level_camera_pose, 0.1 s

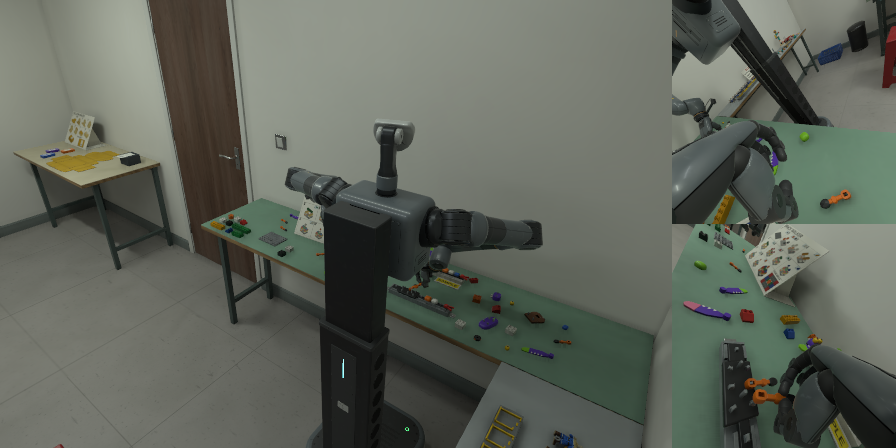R 366 1049 1454, -1 100 0, -15 0 99, 0, tips 16 33 107, 24 50 109, 6 45 64, -13 42 57. L -48 966 1780, 0 100 -2, -28 2 96, 13, tips 17 -26 108, 26 -67 109, 6 -44 74, -13 -40 67. Base. Camera 1889, 0 46 89, 100 0 0
R591762614499600500485500599000t500500500i500500500m500500500r500500500 L488741695500600498472502596013t500500500i500500500m500500500r500500500 B500500500

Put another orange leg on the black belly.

R592763613497600501492499600000t502506497i499492495m500499501 L488741695500600498472502596014t500501500m500500499
